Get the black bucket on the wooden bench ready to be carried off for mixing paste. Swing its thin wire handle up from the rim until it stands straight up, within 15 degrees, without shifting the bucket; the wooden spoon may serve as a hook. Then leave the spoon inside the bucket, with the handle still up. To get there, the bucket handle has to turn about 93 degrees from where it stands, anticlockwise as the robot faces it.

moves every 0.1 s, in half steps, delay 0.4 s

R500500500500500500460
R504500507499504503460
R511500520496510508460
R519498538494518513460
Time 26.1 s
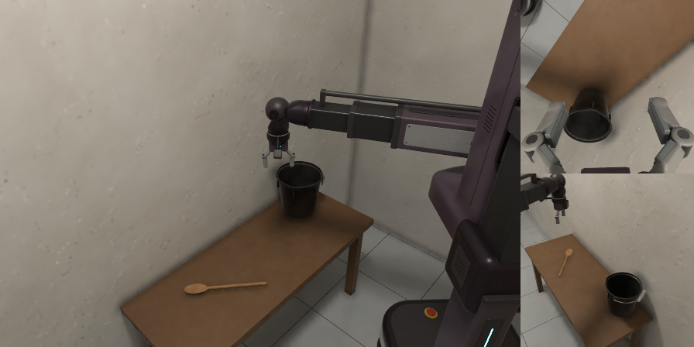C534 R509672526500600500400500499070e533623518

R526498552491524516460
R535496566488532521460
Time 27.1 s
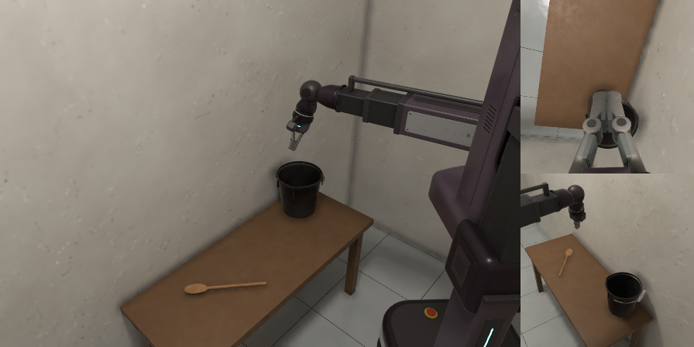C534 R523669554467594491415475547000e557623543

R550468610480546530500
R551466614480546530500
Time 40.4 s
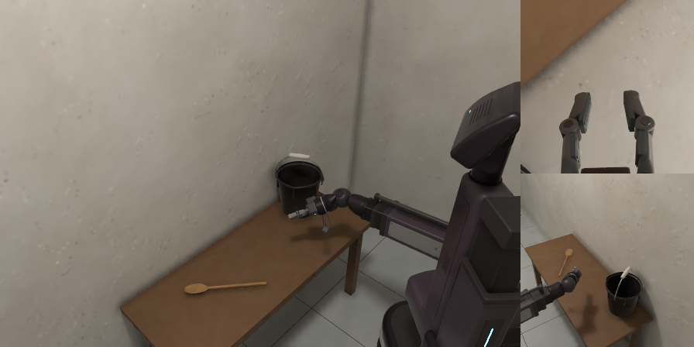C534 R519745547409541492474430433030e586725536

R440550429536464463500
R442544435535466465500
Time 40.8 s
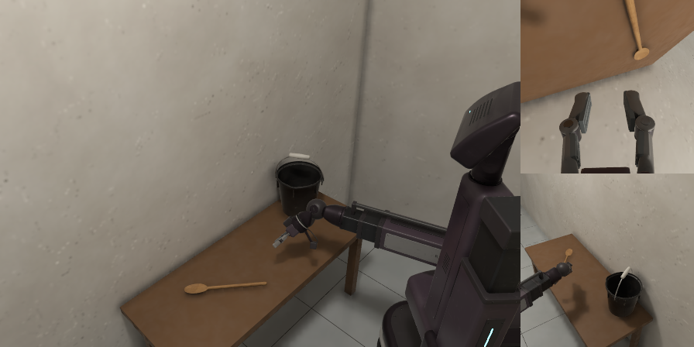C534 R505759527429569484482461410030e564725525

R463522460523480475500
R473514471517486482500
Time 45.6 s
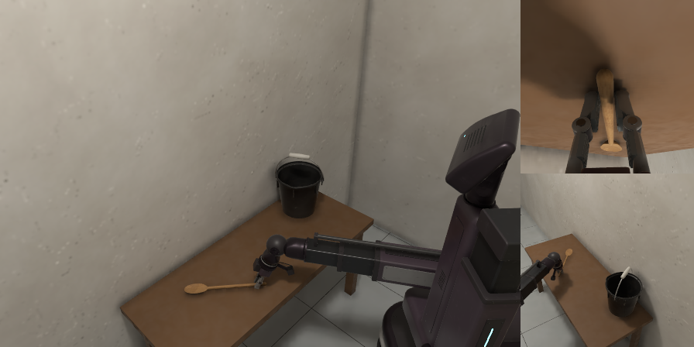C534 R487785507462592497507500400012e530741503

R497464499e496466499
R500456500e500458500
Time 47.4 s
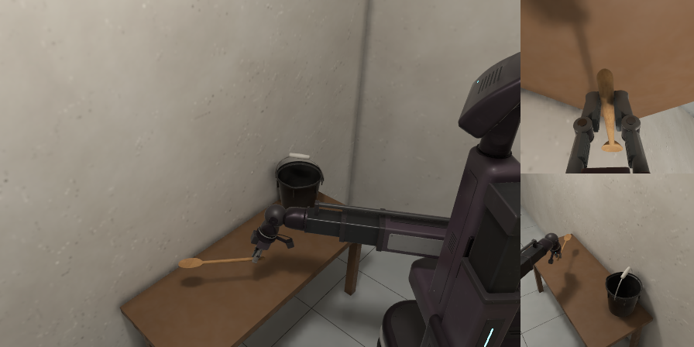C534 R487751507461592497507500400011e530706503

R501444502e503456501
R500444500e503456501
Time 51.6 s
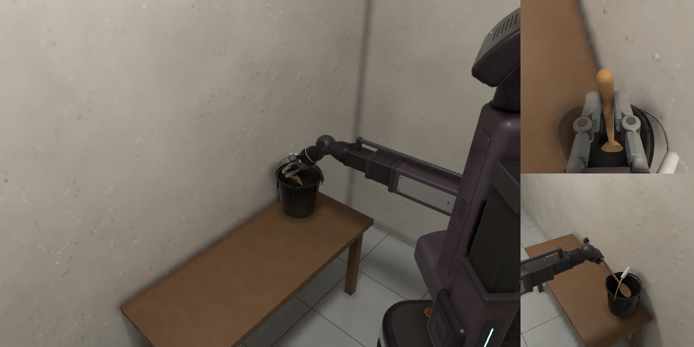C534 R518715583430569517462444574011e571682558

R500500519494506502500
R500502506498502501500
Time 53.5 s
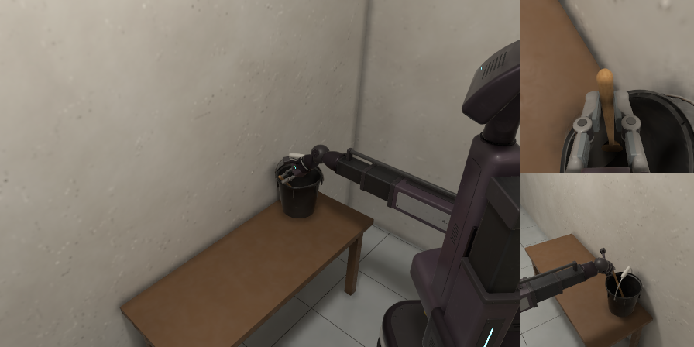C534 R516734597430569519480456588011e568700570

hold
hold
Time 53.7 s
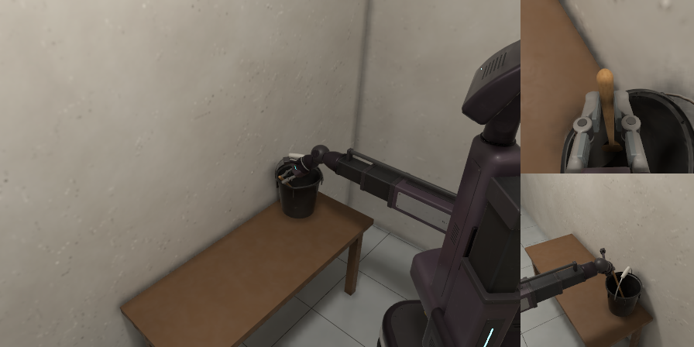C534 R516734597430569518480456588011e568700570

hold
hold
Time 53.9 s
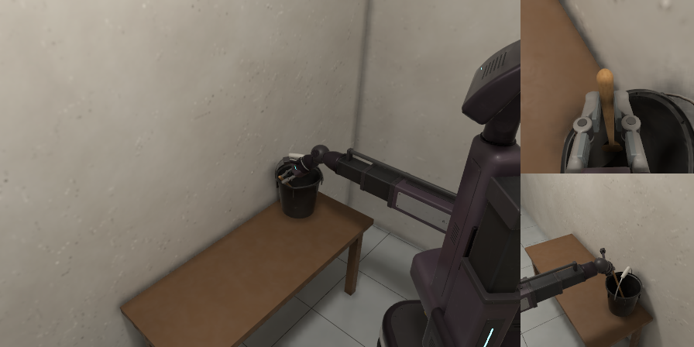C534 R516734597430569518480456588011e568700570

hold
hold
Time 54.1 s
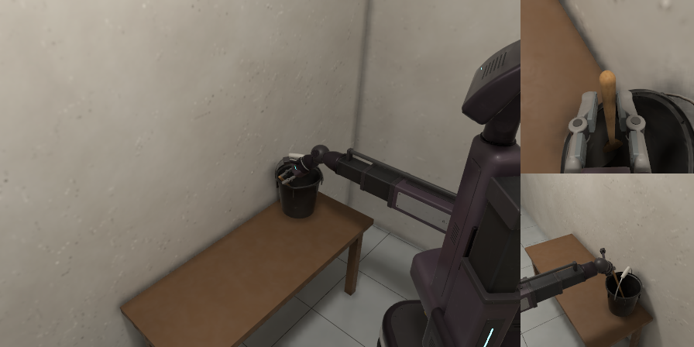C534 R516734597430569518480456588023e568700570

hold
R500498500
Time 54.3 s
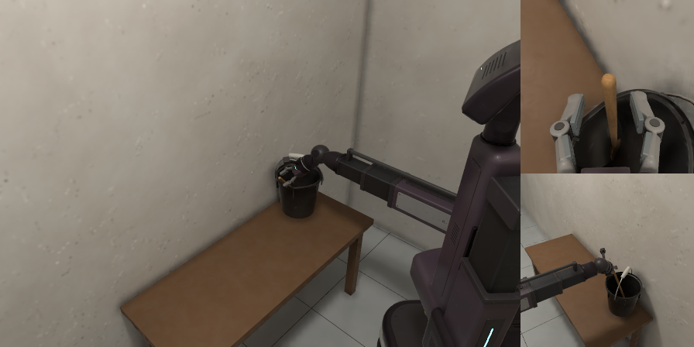C534 R516734597430569518480456588046e568700570

R500490500e500490500
R500476500e500476500
R500460500e500464500
R500450500e504456499
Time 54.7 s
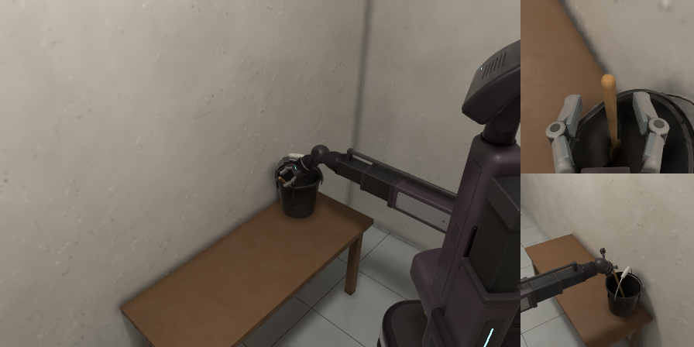C534 R516734597430569518480456588047e568700570

R501444502e506456498
R501446502e504456499
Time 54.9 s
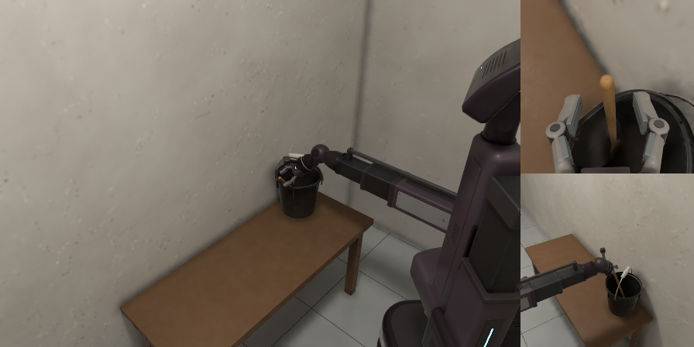C534 R516733597430569518480456588047e568700570

R500448500e501456497
R500448500e501456497
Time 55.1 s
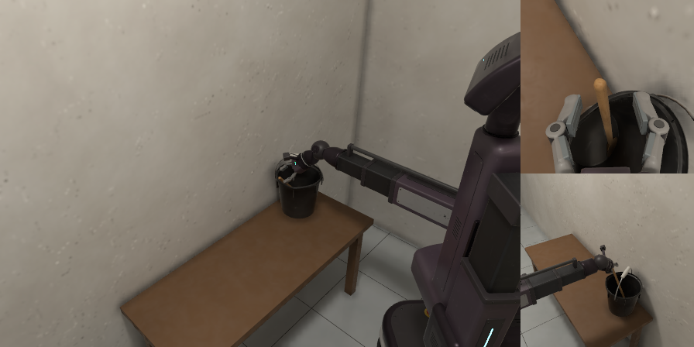C534 R516728597430569519480456588047e568696570

R500448500e501456497
R500448500e501456497
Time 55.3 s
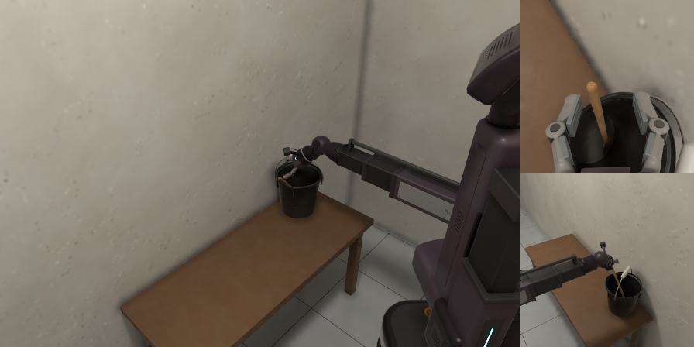C534 R516722597429568519481456588046e568690570

R500448500e501456497
R500454500e497456499
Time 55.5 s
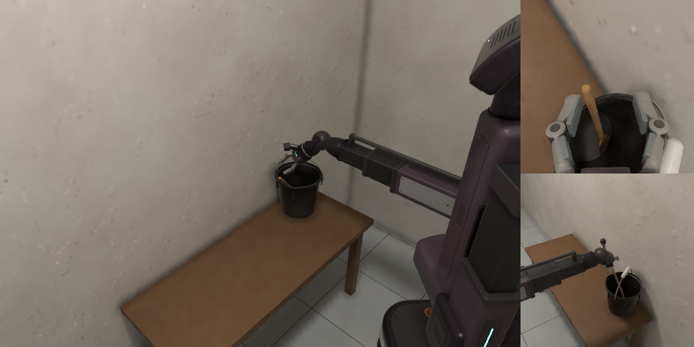C534 R516717597429568519481456588046e568685570

R500466500e496460499
R500482500e496478499
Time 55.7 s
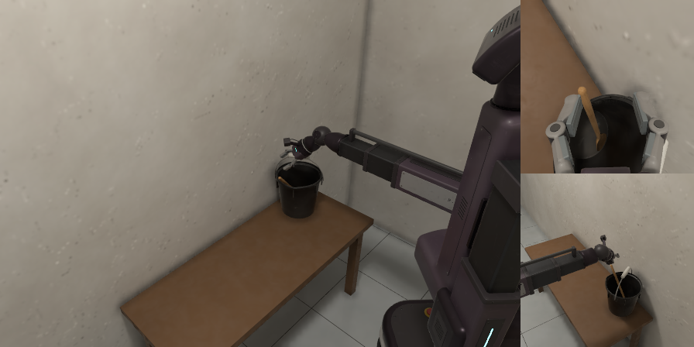C534 R516712597429568519481456587046e568680570

hold
hold
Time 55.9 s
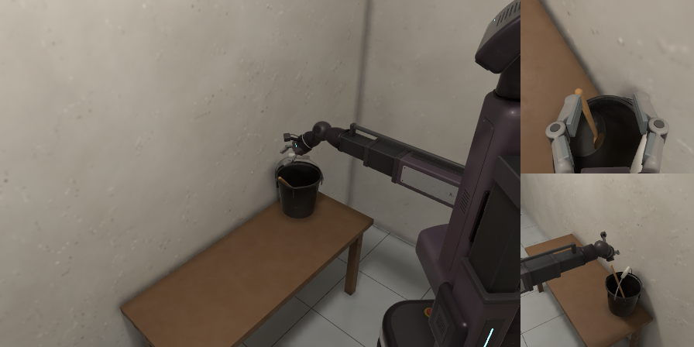C534 R516707597429568519481456588046e568675570

hold
hold
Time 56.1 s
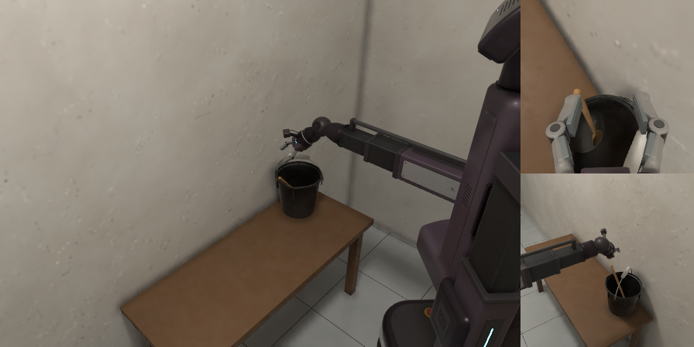C534 R516704597430569518480456588046e568671570

hold
hold
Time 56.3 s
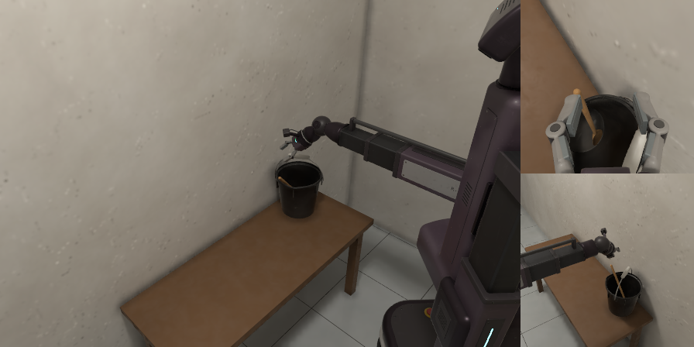C534 R516704597430569518480456588046e568670571

hold
hold
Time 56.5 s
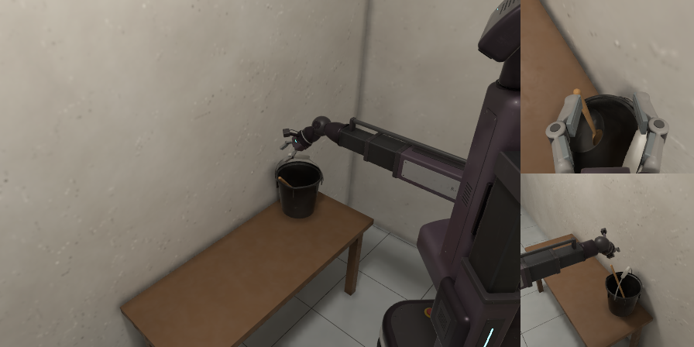C534 R516704597430569518480456588047e568670571

hold
hold
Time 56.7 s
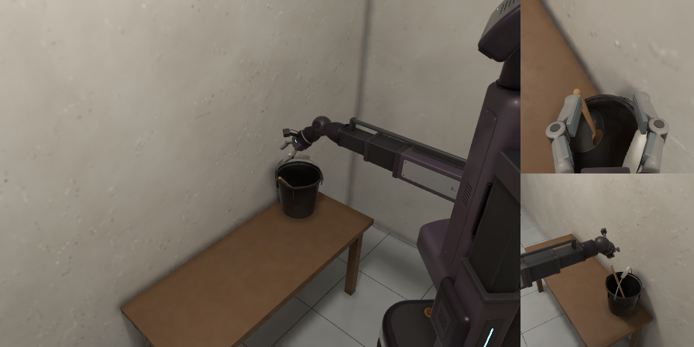C534 R516704597430569519480456588047e568670571

hold
hold
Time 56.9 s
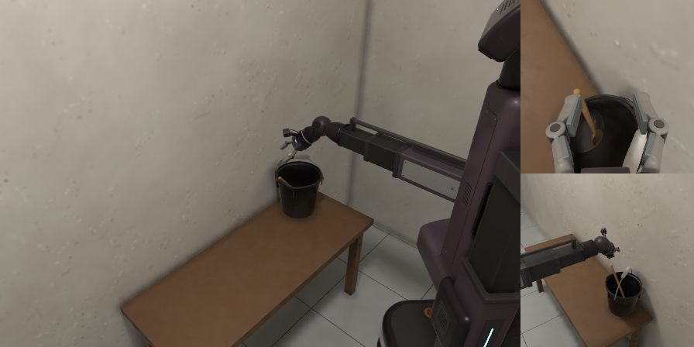C534 R516704597430569519480456588047e568670571

hold
hold
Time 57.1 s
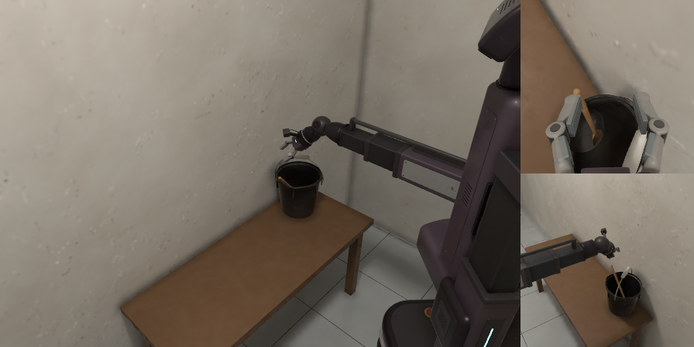C534 R516704597430569519480456588047e568670571

done
